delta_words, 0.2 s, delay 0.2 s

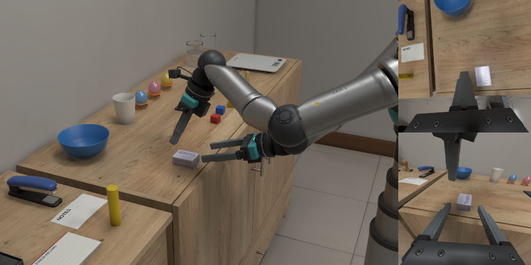R 25 657 1209, -91 29 30, 31 0 95, 66. L -70 610 1195, -42 91 3, 42 17 89, 0. Camera 706, 0 44 90, 100 1 0

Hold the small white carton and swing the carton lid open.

R left 20 down 22 away 5 ccw 1 L right 1 down 31 away 1 ccw 1 open 1
